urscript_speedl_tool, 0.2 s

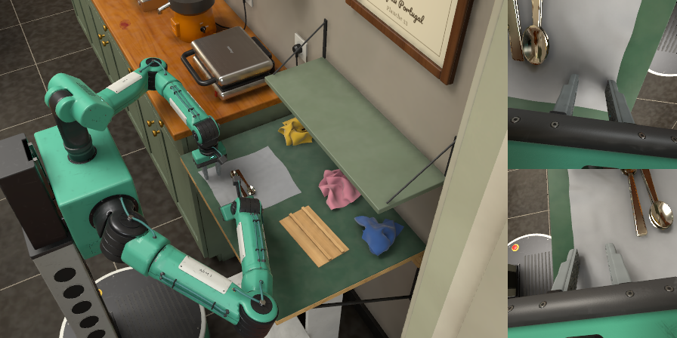R -153 1487 1240, -31 71 64, 90 0 43, 35. L -225 1491 1403, 0 100 0, -90 0 -43, 36. Base. Camera 1504, -4 72 69, 100 5 0

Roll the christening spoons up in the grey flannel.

speedl(in_tool([-0.012, 0.000, 0.011, 0.00, 0.00, 0.00]), a=5) # right
rq_move(175) # right
speedl(in_tool([0.000, 0.000, 0.015, 0.00, 0.00, 0.00]), a=5) # left
rq_move(172) # left
set_base([0.000, 0.000, 0.00])
